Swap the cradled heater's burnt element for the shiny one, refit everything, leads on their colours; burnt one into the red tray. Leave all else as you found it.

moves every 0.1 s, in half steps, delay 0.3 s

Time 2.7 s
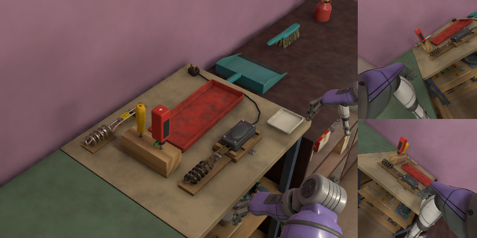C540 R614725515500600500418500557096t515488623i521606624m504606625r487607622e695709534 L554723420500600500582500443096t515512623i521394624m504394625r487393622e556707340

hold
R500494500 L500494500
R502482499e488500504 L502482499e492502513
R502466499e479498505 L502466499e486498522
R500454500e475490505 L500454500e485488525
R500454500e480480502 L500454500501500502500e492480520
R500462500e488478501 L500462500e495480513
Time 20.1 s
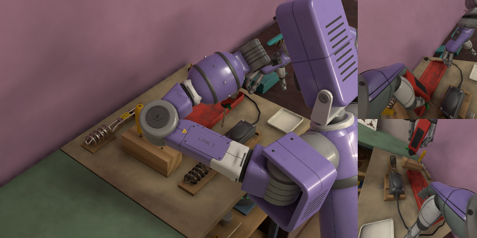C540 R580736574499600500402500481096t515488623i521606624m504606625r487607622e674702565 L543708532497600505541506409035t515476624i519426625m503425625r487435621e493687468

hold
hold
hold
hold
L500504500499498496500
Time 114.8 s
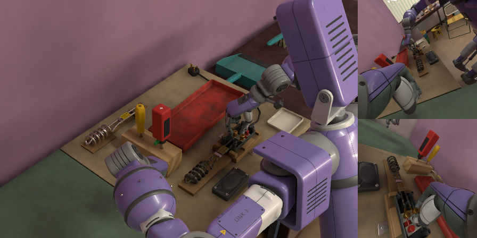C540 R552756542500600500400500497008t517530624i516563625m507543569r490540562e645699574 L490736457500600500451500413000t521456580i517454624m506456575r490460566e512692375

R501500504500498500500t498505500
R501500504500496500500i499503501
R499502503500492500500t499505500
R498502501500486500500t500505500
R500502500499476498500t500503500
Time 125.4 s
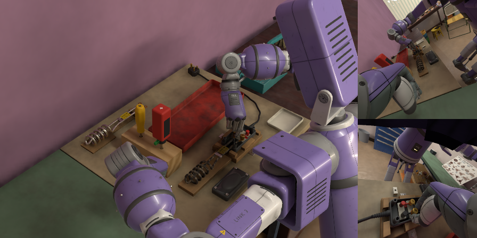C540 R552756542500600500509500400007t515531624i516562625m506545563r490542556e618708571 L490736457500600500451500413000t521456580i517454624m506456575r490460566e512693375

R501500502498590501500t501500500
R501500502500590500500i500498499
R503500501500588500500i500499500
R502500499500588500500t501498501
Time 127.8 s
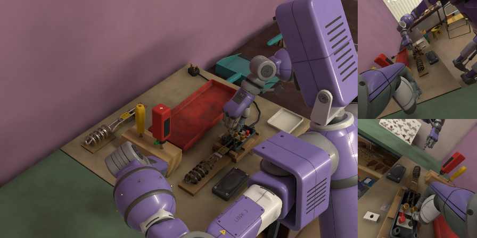C540 R552756543500600500428501431000t515538623i515562624m507544569r490540561e640707574 L490736457500600500451500413000t521456580i517454624m506456575r490460566e512693375

R503502498502398499500t503513496i502485495m500500497e410494482
R503502498502434499500
R504502499502478499500t504513496m500501498r500501499
hold
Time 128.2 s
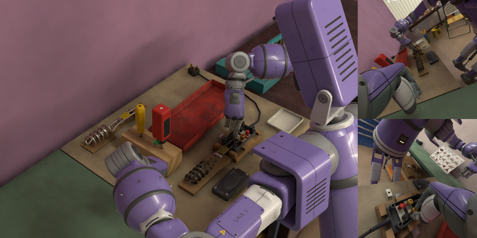C540 R551756542500600499500499400000t514537624i515561625m507544566r490540558e621710572 L490736457500600500451500413000t521456580i517454624m506456575r490460566e512693375

hold
R500500500500500500500i502487496r500501499
hold
R503500501
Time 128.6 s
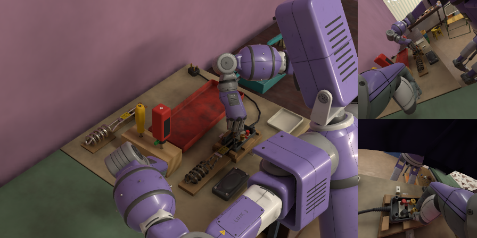C540 R551756542500600499529499404001t514536624i516560625m507545563r490542556e613708570 L490736457500600500451500413000t521456580i517454624m506456575r490460566e512693375

hold
R500500500500500500500
hold
hold
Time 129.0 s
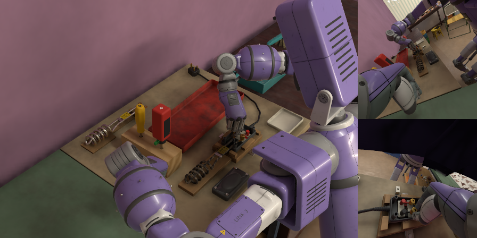C540 R551756542500600498529498404001t515536624i516559625m507545563r490543555e612709570 L490736457500600500451500413000t521456580i517454624m506456575r490460566e512693375

hold
R500500500500500500500
hold
hold
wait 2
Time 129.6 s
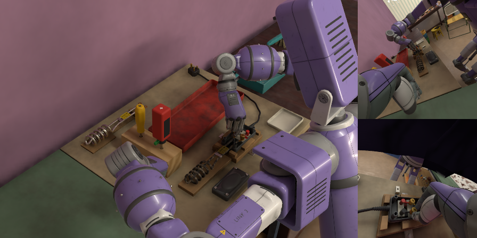C540 R551756542500600497530497405001t515536624i516559625m507545563r490543555e612709570 L490736457500600500451500413000t521456580i517454624m506456575r490460566e512693375

Rt501508498i501494498
Rt500501500i500499500
Rt500499500i500501500
Rt500498500i500501500
Rt500498500i500502500
Rt501497500i500503500
hold
Rt501497500i500501500
Rt500497500i500499500
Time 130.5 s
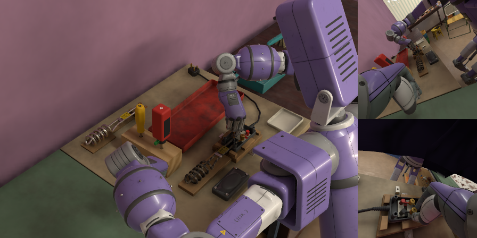C540 R551756542500600498530498405004t515534624i516561625m507545563r490543555e612709570 L490736457500600500451500413000t521456580i517454624m506456575r490460566e512693375

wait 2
Rt500498500i499500500m500500502r500499503
R503500501502508499500t500499500i500501500m500497504r500498506
R507502503504524499500i500502500m500499507r500497507
R506504505504544499500m500500504r500498506
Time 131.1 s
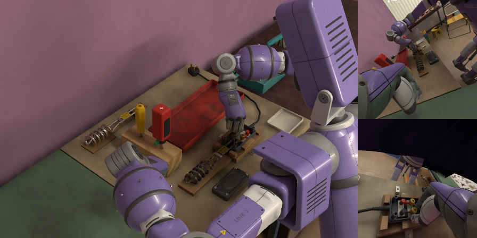C540 R551756542500600498530498404008t516530624i516562625m507545563r490543555e612709570 L490736457500600500451500413000t521456580i517454624m506456575r490460566e512693375

R505502504502568499500m500500503r500500505
R503500501499586498500m499500502e578498514
R503500501499592498500
R504500499500592500500t506502500m500500502
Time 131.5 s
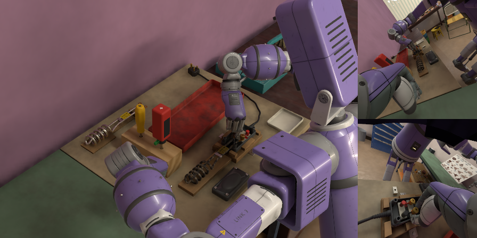C540 R552756542500600500506500400011t514528624i516564625m507543569r490540563e617709571 L490736457500600500451500413000t521456580i517454624m506456575r490460566e512693375

R505500497500592500500t509503500m500500502e577488503
R507500495497590499500t513502501m500500502
R508502494497590499500t517501501m500500502
R507502495499590498500t523499502m500501502
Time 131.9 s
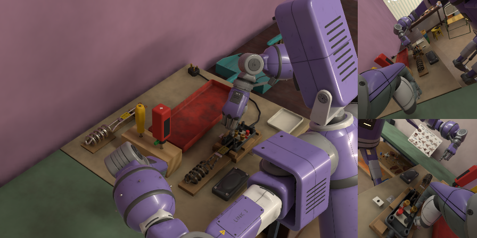C540 R551756543500600501442501418010t505529623i516565625m506543571r490541565e633708574 L490737457500600500451500413000t521456580i517454624m506456575r490460566e512693375

R504502499500590500500t510496501i499500500
R500500500498576501500t498498500e507496500
R499500503498544501500t494499500
R498500504t494500500
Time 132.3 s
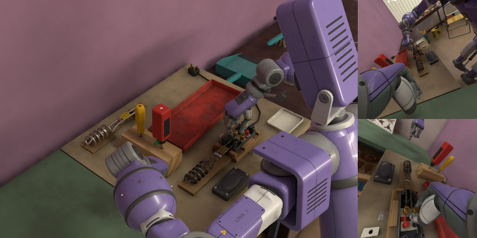C540 R552756542501600500404501471008t521531624i516564625m506543573r490541565e645705574 L491736457500600500451500413000t521456580i517454624m506456575r490460566e512693375

hold
Rt498500500i498502501
Rt500504500i499503501m500500501
R498500504502498499500t500505500
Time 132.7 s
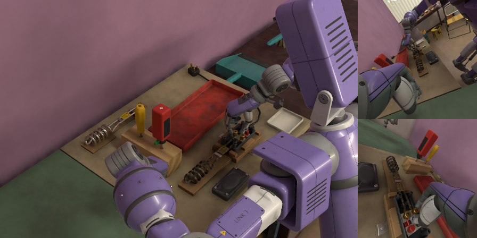C540 R552756542500600499400500497009t515529624i516563625m506544574r490541565e646705574 L490736457500600500451500413000t521456580i517454624m506456575r490460566e512693375

R499500506502494499500
R499502506500490500500t500504500
R498502501498484501500t500504500
R500502500500472500500t500504500
R500502500499456498500t501503499i501496499m500500499
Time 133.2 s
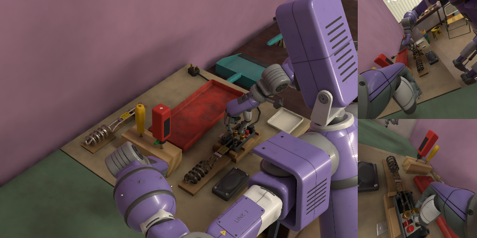C540 R552756543500600500400500495005t515533624i516563625m506544575r490541565e645705574 L490736457500600500451500413000t521456580i517454624m506456575r490460566e512693375

R499502498499436498500t501509497i501490497m500500497r500500498
R499502498500420500500t502513495i503485495r500500497
R499502498500408500500t501514495m500500497
R499500498498396501500i502486495m500500497r500500497
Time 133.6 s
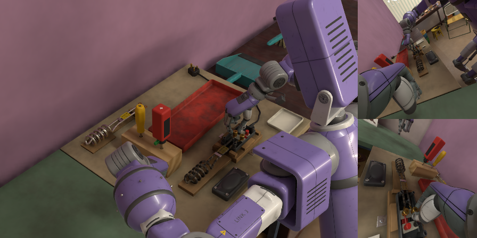C540 R552756543500600500403500474003t515536625i515564625m506544575r490541565e646704574 L490736457500600500451500413000t521456580i517454624m506456575r490460566e512693375

R501500497498392501500t502512496m500500497r500500497e418512498
R501500497498392501500m500500497
R501500497501392502500i502486496m500500497r500500497
R503500498501394502500e405496483
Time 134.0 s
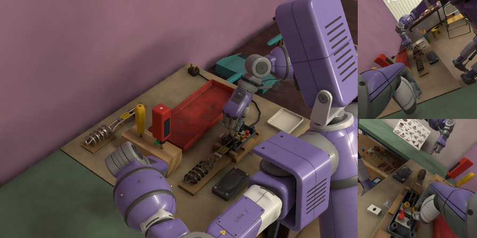C540 R552756543501600500440500420000t514538623i516562625m507544571r490541562e636707574 L490736457500600500451500413000t521456580i517454624m506456575r490460566e512693375

R503500498502426499500m500500497r500501497
R503502501502470499500
Rt503513495m500500497
Rm500500497r500501499
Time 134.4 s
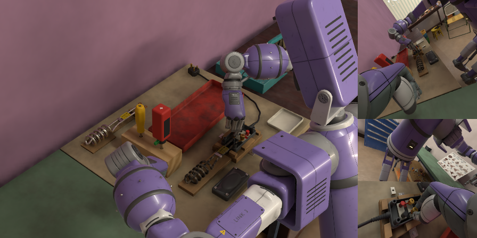C540 R551756542499600499516499401000t514537624i515561625m507544567r490541559e616708571 L490736457500600500451500413000t521456580i517454624m506456575r490460566e512693375

R500500500500500500500
hold
hold
hold
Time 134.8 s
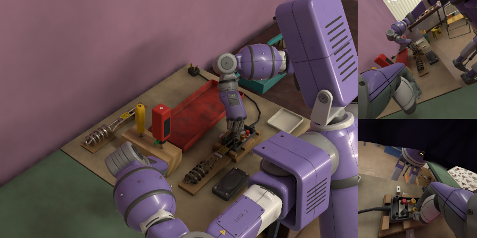C540 R551756542500600499529499404000t514537624i515561625m507544564r490542557e613708570 L490736457500600500451500413000t521456580i517454624m506456575r490460566e512693375

R500500500500500500500
hold
hold
hold
hold
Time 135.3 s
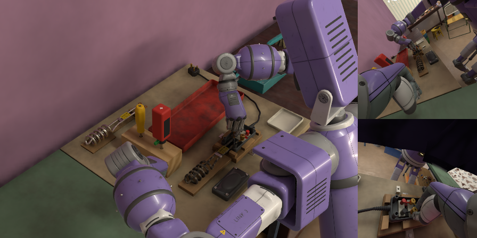C540 R551756542500600498530498405000t515537624i516560625m507544563r490542556e612708570 L490736457500600500451500413000t521456580i517454624m506456575r490460566e512693375

R500500500500500500500
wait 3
Rt502508497i501492497m500501500
Rt500502499i500498499m500501500
Rt500499500i500501500m500499500
Rt500499500i500502500m500499500
Rt500498500i500502500
Rt500498500i500502500
Rt501498500
Rt501498500i499500500
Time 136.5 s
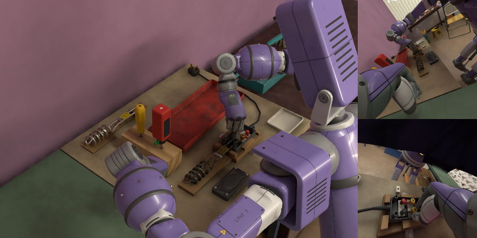C540 R551756542500600498530498405003t515535624i516563625m507544563r490542556e612708570 L490736457500600500451500413000t521456580i517454624m506456575r490460566e512693375

Ri500499500
Rt500498500
R500500500502506499500
R504502502503522498500
R507502503503540498500
R507502503502564499500t500501500
R502502503500580500500e578498514
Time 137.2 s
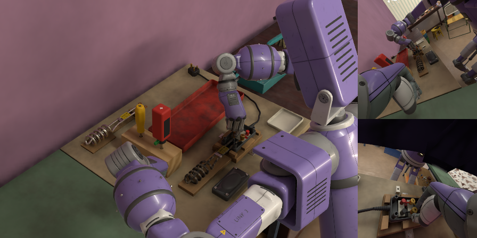C540 R551756542500600498528498404006t515532623i515563625m507544563r490542556e612708570 L490736457500600500451500413000t521456580i517454624m506456575r490460566e512693375

R501500502500590500500
R501500502500590500500
R501500502500590500500
R499500503500590500500e566482501
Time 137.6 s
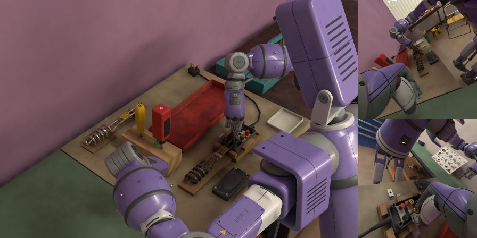C540 R552756542501600500485500401005t515533623i515563625m507544563r490542556e624708573 L490736457500600500451500413000t521456580i517454624m506456575r490460566e512693375

R500500500501588502500
R502500499501588502500
R502500499500586500500e528504498
R501500502500578500500
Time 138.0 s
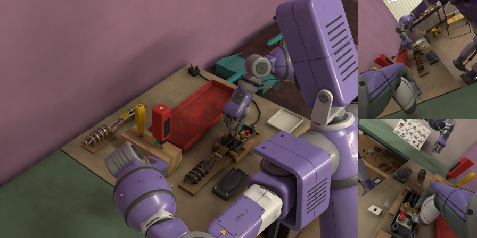C540 R552756543501600500426501433005t515534623i515564625m507544563r490542556e640706574 L490736457500600500451500413000t521456580i517454624m506456575r490460566e512692375

R499500503498552501500
R498500504
R499502503500504500500i499500500
hold
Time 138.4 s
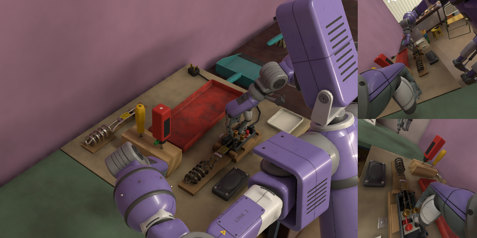C540 R552756542501600500401501488005t515533623i516563625m507544563r490542556e646705574 L490736457500600500451500413000t521456580i517454624m506456575r490460566e512693375

hold
R500502500500498500500t500500501i499502500m499500512r500498510
R500502500500496500500t500502501
R500502500500492500500i500502501
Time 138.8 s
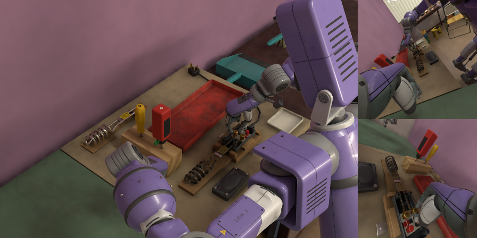C540 R552756543500600500400500497005t515533623i515562625m507544563r490542556e646706574 L490736457500600500451500413000t521456580i517454624m506456575r490460566e512693375

R500502500500486500500t500504500i500503501
R500502500500474500500
R499502498500462500500t500506498i500497499m500500499r500500499
R497502499500440500500t501511496i501490497m500500497r500500497
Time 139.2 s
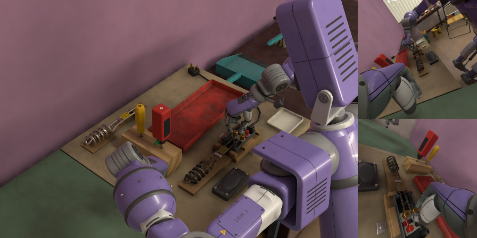C540 R552756543500600500400500494004t515534624i515563625m506543574r490540566e646706574 L490736457500600500451500413000t521456580i517454624m506456575r490460566e512693375

R497502499500420500500t502515494i502486495
R497500499500406500500i502487496m500500497r500500497
R499500498500396500500t501512496i502487496m500500497r500500497
R501500497498392501500m500500497
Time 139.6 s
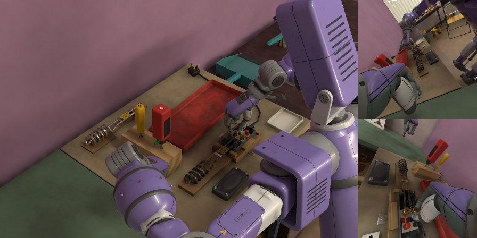C540 R552756543500600500406500466001t515537624i515562625m506544573r490540565e645705574 L490736457500600500451500413000t521456580i517454624m506456575r490460566e512693375

R501500497498392501500m500500497r500500497e409506495
R502500496500394500500m500500497r500500497
R503500498503390501500
R503500498500420500500t503513496m500500497r500501497
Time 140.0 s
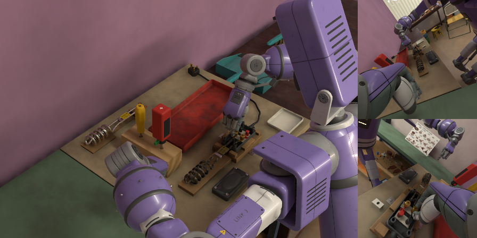C540 R552756543500600500454500411000t514538623i515562625m506544570r490541561e633709574 L490736457500600500451500413000t521456580i517454624m506456575r490460566e512693375

R504500499502462499500
R504502499502490499500m500500497
Rr500501499
R500500500500500500500
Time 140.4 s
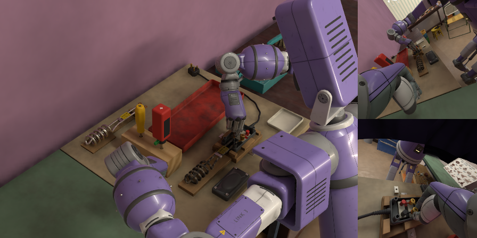C540 R551756542500600499524499403001t514537624i516561625m506544567r490541558e614709570 L490737457500600500451500413000t521456580i517454624m506456575r490460566e512693375

Rt503514495m500501499r499502499
R503500501
hold
hold
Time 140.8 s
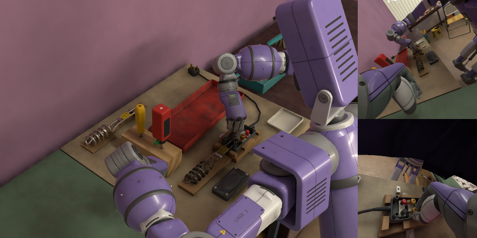C540 R551756542500600499529499404001t515537624i516561625m506544564r490542556e613709570 L490736457500600500451500413000t521456580i517454624m506456575r490460566e512693375

R500500500500500500500
hold
hold
hold
R500500500500500500500
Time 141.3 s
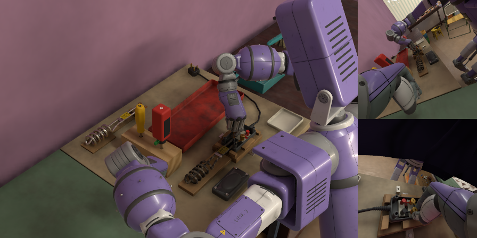C540 R551756542500600498530498405001t515537624i516561625m506545563r489544555e612709570 L490736457500600500451500413000t521456580i517454624m506456575r490460566e512693375

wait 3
Rt501510496i501492497
Rt500503499i500497499
Rt500499500i500501500
Rt500499500
Rt500498500i500502500
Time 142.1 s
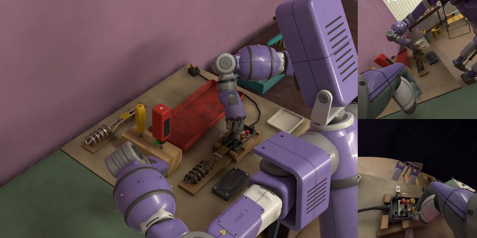C540 R551756542500600498530498405001t515537624i516560624m506545563r489544555e612709569 L490736457500600500451500413000t521456580i517454624m506456575r490460566e512693375

Rt500498500i500502500
Ri500502500
Ri500501500
Rt501499500i500499500
Ri500498500
R500500500500504500500t501499500
R504502502502518499500i500498500
R507502503503536498500
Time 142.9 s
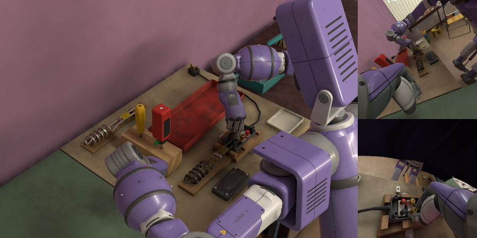C540 R551756542500600498530498405005t515534624i516563625m506545563r489544555e612709570 L490736457500600500451500413000t521456580i517454624m506456575r490460566e512693375

R507502503502560499500
R504502502500578500500e573498515
R501502502500588500500
R501502502500590500500i500498499
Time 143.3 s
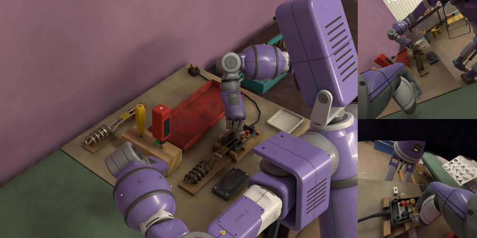C540 R552756542501600500511500401005t516533624i515563625m506545563r489544555e616709571 L490736457500600500451500413000t521456580i517454624m506456575r490460566e512693375

R501500502500592500500
R499498503500592500500i500497499
R499500503500592500500e558480499
R500500500500592500500t499500500i500497499
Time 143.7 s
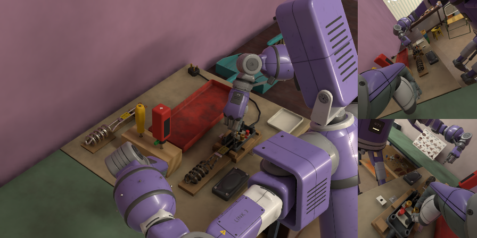C540 R552756542501600500449501414006t516533624i515563625m506545563r489544555e632709573 L490736457500600500451500413000t521456580i517454624m506456575r490460566e512693375

R502500499500590500500
R503500501501584502500i500497499
R501500502501552502500i500497500
hold
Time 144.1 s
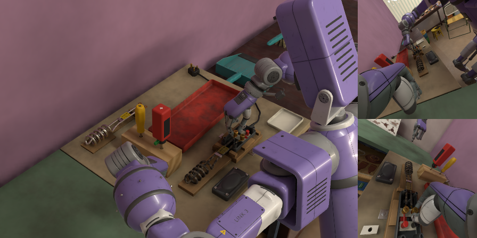C540 R552756542501600500406501466005t515533624i515562624m506545563r489544555e644706574 L490736457500600500451500413000t521456580i517454624m506456575r490460566e512693375

hold
R500502500500500500500t501501500
hold
hold
